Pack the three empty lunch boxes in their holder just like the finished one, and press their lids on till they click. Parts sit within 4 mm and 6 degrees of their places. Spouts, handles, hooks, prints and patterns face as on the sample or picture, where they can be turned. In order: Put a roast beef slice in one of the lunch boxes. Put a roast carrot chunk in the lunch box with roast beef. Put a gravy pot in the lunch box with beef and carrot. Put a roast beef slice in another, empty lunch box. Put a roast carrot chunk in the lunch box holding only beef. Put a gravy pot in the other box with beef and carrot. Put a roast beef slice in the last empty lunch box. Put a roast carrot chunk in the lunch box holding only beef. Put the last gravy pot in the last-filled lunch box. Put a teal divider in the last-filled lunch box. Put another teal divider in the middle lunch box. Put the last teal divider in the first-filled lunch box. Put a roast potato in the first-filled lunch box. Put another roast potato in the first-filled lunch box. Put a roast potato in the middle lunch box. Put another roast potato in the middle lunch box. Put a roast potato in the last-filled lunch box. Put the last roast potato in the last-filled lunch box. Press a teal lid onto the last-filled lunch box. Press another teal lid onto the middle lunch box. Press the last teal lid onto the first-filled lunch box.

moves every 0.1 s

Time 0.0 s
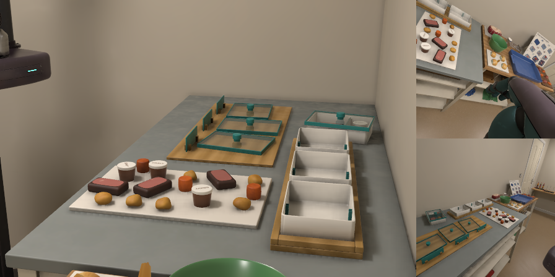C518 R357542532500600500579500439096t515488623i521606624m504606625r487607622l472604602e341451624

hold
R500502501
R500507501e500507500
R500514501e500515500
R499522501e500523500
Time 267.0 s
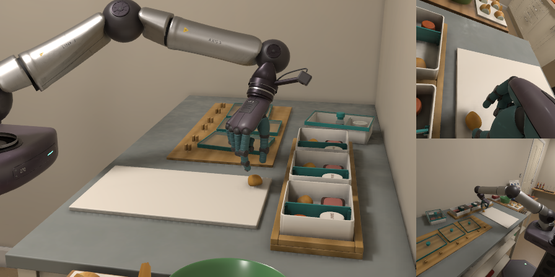C518 R523604538513599500431509428023t515521625i515573626m507544574r490540566l479539559e449532577

R499513499500502500500
R499519498
R499520499t501506500i500494500
R499518499501501500500
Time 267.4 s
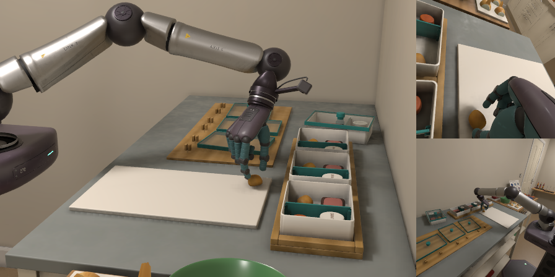C518 R523609538513599500430509429021t515522625i515572626m507544574r490540566l479539559e450535577

R498514499t500506500i500494500
Rt500503499i500497499
R499503499t500506499i500494499m500500498r500501498l500500498
Rm500500497r500500497
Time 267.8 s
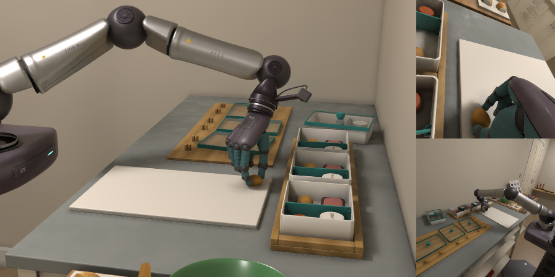C518 R523613538512599500430509430014t515526624i515567625m507544573r490540565l479539559e451536577

R499501499t500506499l500500497
Ri501495499m500500497r500500497
R499499499m500500497l500500498
R499491499r500501498l500501498
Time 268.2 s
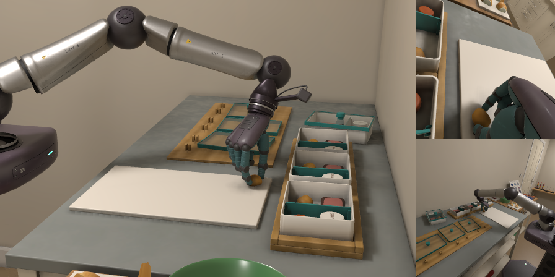C518 R523613538512599500429509430013t515527625i515566625m507544569r490540562l479540556e451536577

R499483499
R499476499
R498476500t501505499i501495499m499500499r499501499
R498483500
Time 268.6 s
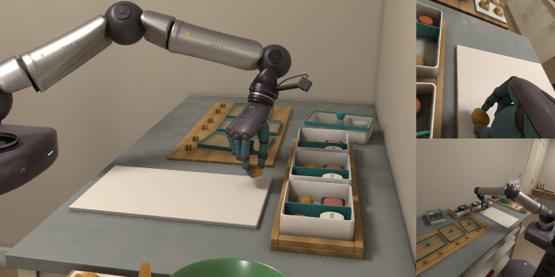C518 R523606538512599500429509430012t515528624i516565625m506544568r490541560l479541555e450534576

Ri500495499
hold
hold
R499499499
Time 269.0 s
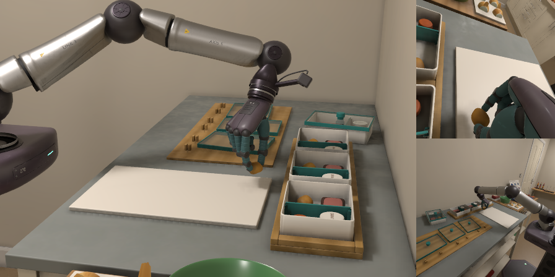C518 R523605538512599500430509430012t515528624i515565625m506544567r490542560l478541555e449533576

hold
R499498498500498500500
R500495496500494500500
R502491493500488500500
R503487490500483500500
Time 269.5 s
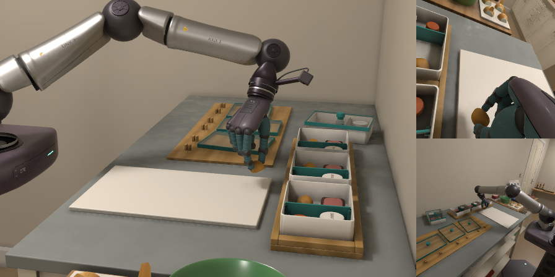C518 R524603537512599501436509424012t515528624i515565625m506544567r490542560l478541555e449532576

R504485488500479500500
R504484488500477499500
R504485487499476499500
R505488487499475500500
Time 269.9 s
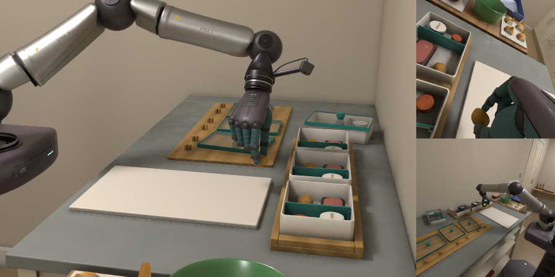C518 R525599533512599504455509411012t515528624i515565625m506544567r490542560l478541555e445525576

R505492486499475500500
R505495486500475500500
R505497486500475500500
R505498487500475499500
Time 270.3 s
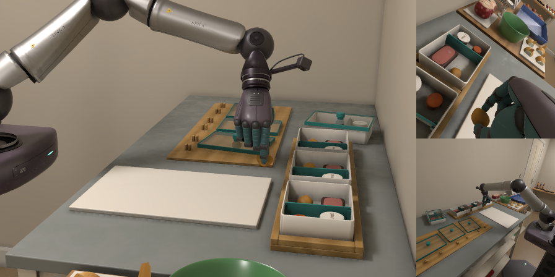C518 R527597529509599507486509401012t515528624i515565625m506544567r490542560l478541555e441520575

R505499487500476499500
R505499487500476499500
R505499486500476500500
R505499487500475500500
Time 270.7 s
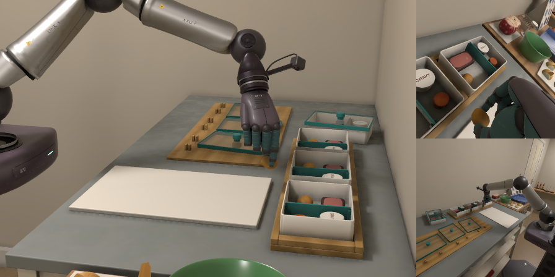C518 R529597524507599510514509401012t515528624i515565625m506544567r490542560l478541555e439515572

R505499486500475500500
R505499487500475499500
R505499486500476499500
R505499487500476499500
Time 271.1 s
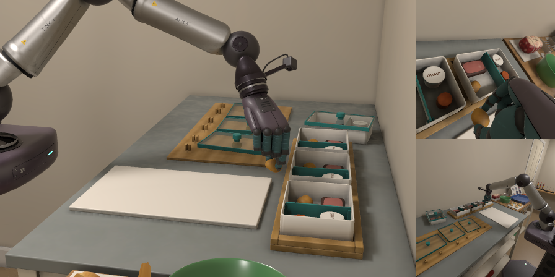C518 R531597520504599512542509410012t515528624i515565625m506544567r490542560l478541555e437511565

R505499487500475500500
R505499487500475500500
R505499486500475499500
R505499486500476499500
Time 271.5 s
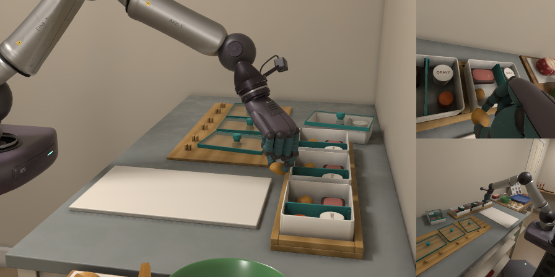C518 R533597516501599512566509426012t515528624i515565625m506544567r490542560l478541555e436507555

R505498486500476499500
R505498487500475500500
R505498487500475500500
R505499487500475500500
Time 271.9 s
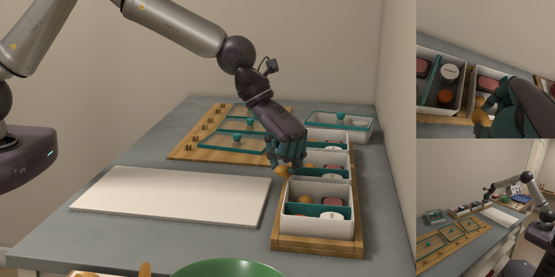C518 R535597512497599512585509447012t515528624i515565625m506544567r490542560l478541555e435506543

R505499487500475499500
R505499487500475499500
R505499487500475499500
R505499487500475500500
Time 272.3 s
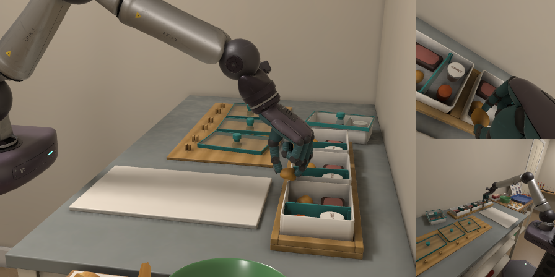C518 R537597508495599510595508470012t515528624i515565625m506544567r490542560l478541555e434508529

R505499487501475500500
R505499487501475500500
R505499487501476499500
R505499487500476499500
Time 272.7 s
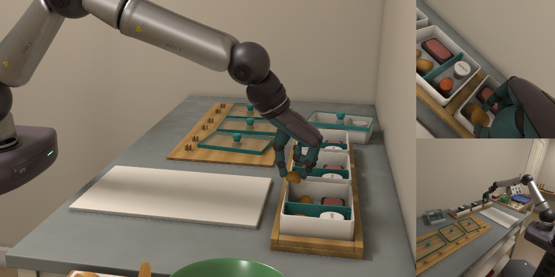C518 R539597503491599508600508502012t515528624i515565625m506544567r490542560l478541555e435513516

R505499487500475500500
R505499488500475500500
R505499488500475500500
R505500488500476500500
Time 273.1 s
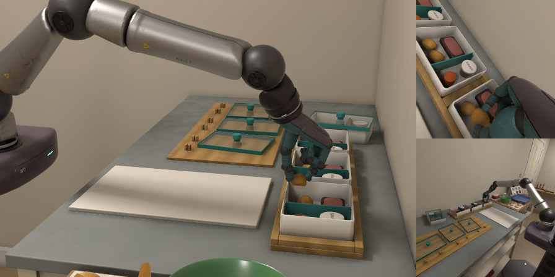C518 R541597499489599505595509531012t515528624i515565625m506544567r490542560l478541555e438522508

R504500488500477500500
R504500490500479500500
R503503492500483500500
R502510495500488500500
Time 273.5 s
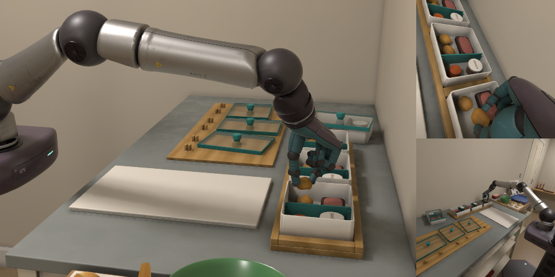C518 R543597495488599502585509552012t515528624i515565625m506544567r490542560l478541555e443533504

R501519497501492500500
R500526499
R499528499
R499525500
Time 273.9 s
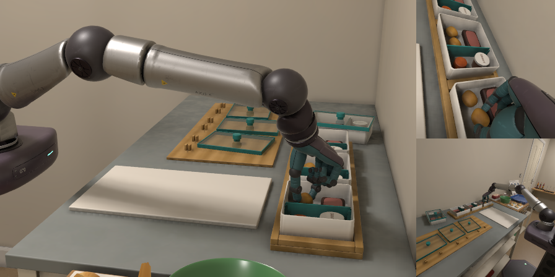C518 R543606495488599503582508556012t515528624i515565625m506544567r490542560l478541555e445540503

R498518500
R499510500
hold
hold
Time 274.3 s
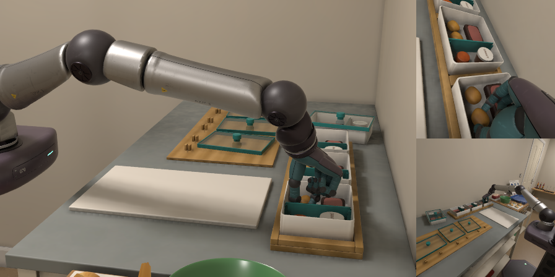C518 R543610495488599503582508556012t515528624i515565625m506544567r490542560l478541555e446542502

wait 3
R499499501
hold
hold
R499502502
R499504502499500500500t501504499i501496499
R499505502t500501500i500499500
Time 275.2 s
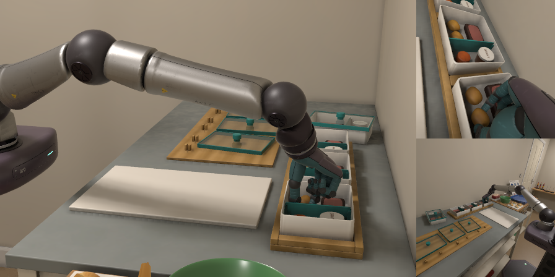C518 R543610495488599502582509556012t515527624i515565625m506544567r490542560l478541555e446542502

Rt500499500i500501500
R498502500t500497500i500504500
R498499500t500497500i500504500
R499491500
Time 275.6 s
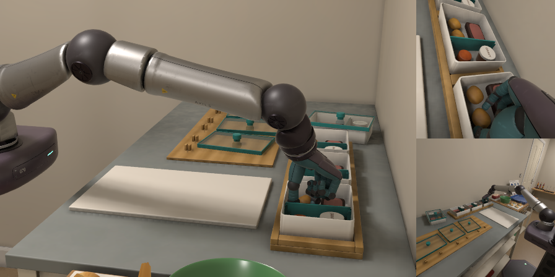C518 R543611495488599502582509556017t515524625i515569625m506544567r490542560l478541555e446541502

R500482500t500499500i500502500m500500501r500500501l500500501
R501474501m500500502r500500502l500500502
R501471501m500501503r500500503
R501472501m500501503l500500502
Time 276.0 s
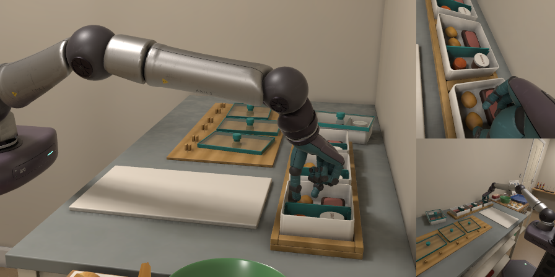C518 R544603495488599502582509556019t515524625i515570625m506544570r490541562l478541557e446540503

R500475501m500500502r500500502
R499479501m500500502r500500502l500500501
R499482501m500500502
R499488501m500500502l501500501
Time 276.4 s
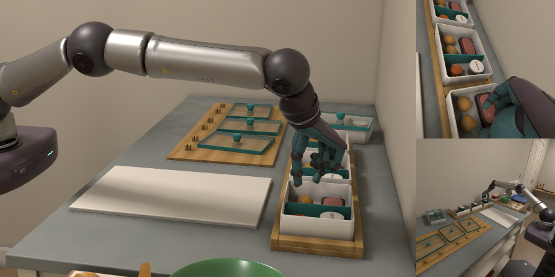C518 R544597495488599502582509556019t515523625i515571625m506544572r490541564l478541558e446538505

Rm500500502r500499501
Rl501499501
Rm500500501r500499501
hold
Rl500499501
Rt500499500i500501500m500500501
Rt500492501i501510502m499500512
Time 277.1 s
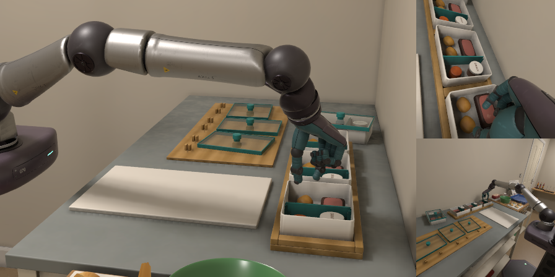C518 R544595496488599502582509556019t515523625i516571625m506544574r490540566l479539560e446538505

Rt500479501i502521501m499509532
Rt500470499i505529499m498538547
Rt500472497i504524497m501560538
Ri502515497m501547518
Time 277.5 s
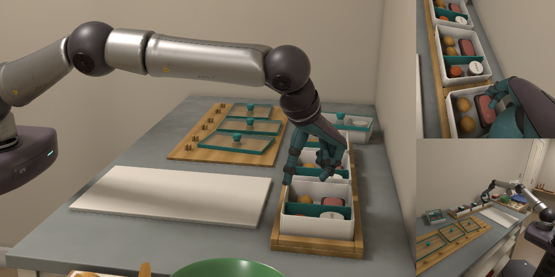C518 R544595496488599502582509556088t515492624i520602625m505588626r490540566l478539560e446538505

Ri504506499m502530503
hold
hold
hold
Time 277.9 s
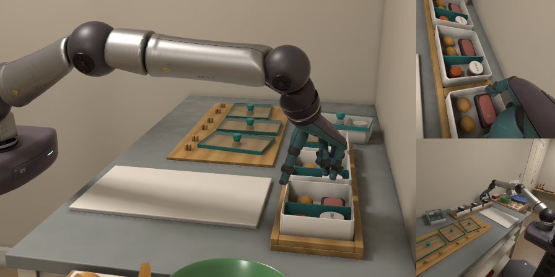C518 R544595496488599502582509556096t515488623i523604625m507606626r490540566l478539560e446538505

R496499511500498500500t500509502i500495501m500496500
R493499523500496499500t500518502i500488501m500488500
R489499541500493499500
R486499554500490498500t500512500m500489500
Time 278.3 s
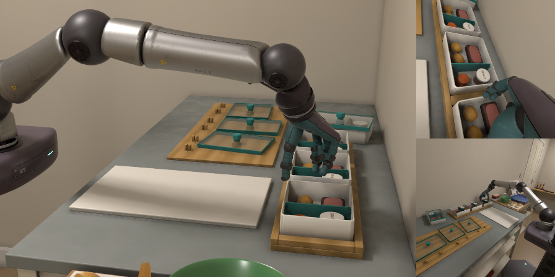C518 R542595504489599501579508560075t515504625i523592626m507595626r490540566l478539560e444533506

R484499563500488498500t500510500i500494499m500489500
R483499567500487498500t500513500i500491500m500489500
R482499569500487498500t500513500i500490500m500488500
R482500569500487498500t500510500i500490500m500488500
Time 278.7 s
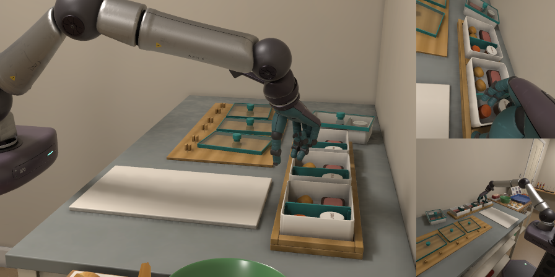C518 R537596526491600499570507571049t515518625i523582626m506581626r490540566l478539560e440523511

R482500569500487498500t500508500i500490500m500487500
R482500568501487498500t500502500i500489500m500494500
R482499568501487498500t500502500i500494500m500495500
R482499568501487498500t500501499i500498499m500498499
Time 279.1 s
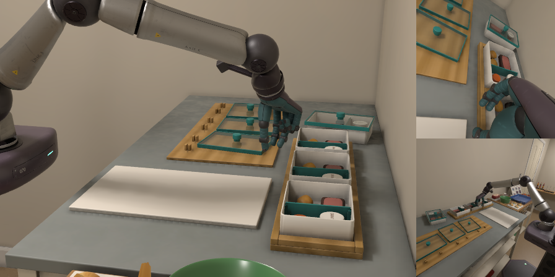C518 R532596550493600499558505581034t515522625i523572626m506572626r490540566l478539560e438517516

R482499568501487497500t501506499i500498499m500495499r500500498l501501498
R482500568501487497500t500501500m500499500r500500501l501500500
R482500568501487498500r500500501
R482500568501488498500m500501500r500500501l500500501
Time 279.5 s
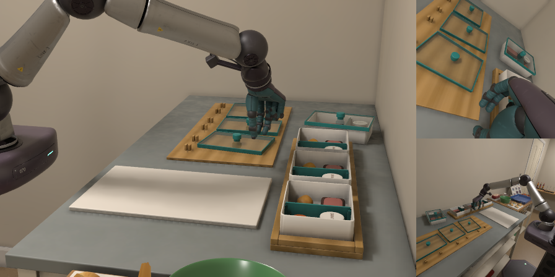C518 R527596573496600498546503589030t515524624i523570625m506570626r490540566l479539560e439514523

R483500568501488498500
R482499568501488498500
R482499568501487498500
R483501566501487498500
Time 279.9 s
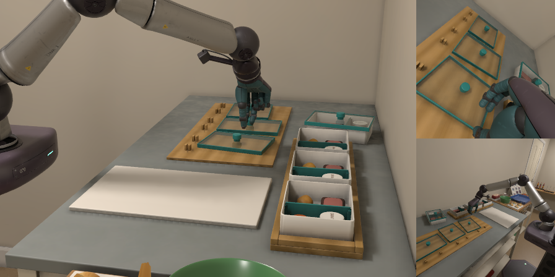C518 R521596596499600499532502595031t515524624i523570625m506570625r490540566l479539560e441514531

R485505559501489498500
R487510549501491499500
R490514533501494499500
R494516519
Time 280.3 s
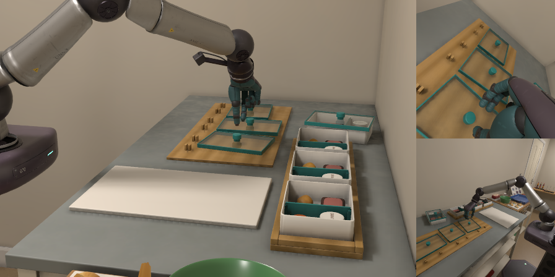C518 R518600612500600499523501597031t515524624i523570625m506570625r490540566l479539560e445517539

R497512508
hold
R498502500500499500500
hold
